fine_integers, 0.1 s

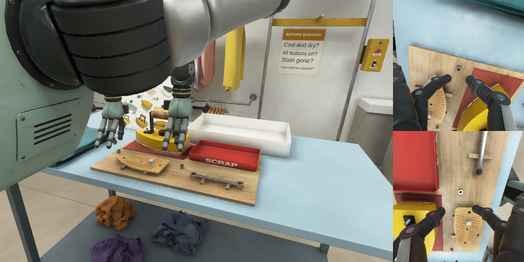R 500 -143 115, -4 0 -100, -99 -12 4, 49, tips 0 -34 145, 23 101 131, 0 33 147, -23 102 130. L 516 125 75, -2 -1 -100, 99 15 -2, 25, tips 0 22 145, 23 -100 131, 0 -21 147, -23 -102 129. Base. Camera -168 -405 417, 89 28 -35, 31 -95 3
50031,-14301,11541,23300,-20673,-385,4884,0,-3369,14525,2303,10051,13109,0,3285,14684,-2303,10208,12972,51616,12461,7476,-20431,-23759,404,2536,0,2248,14543,2303,-10030,13125,0,-2058,14666,-2303,-10234,12919,0,0,0

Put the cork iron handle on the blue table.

51614,-12614,16264,23116,-20873,-401,4969,0,-3425,14532,2303,10367,12797,0,3318,14689,-2303,10255,12979,51619,12462,8400,-20408,-23750,421,2498,0,2218,14550,2303,-10341,12822,0,-2106,14623,-2303,-10251,12902,-3,20,3
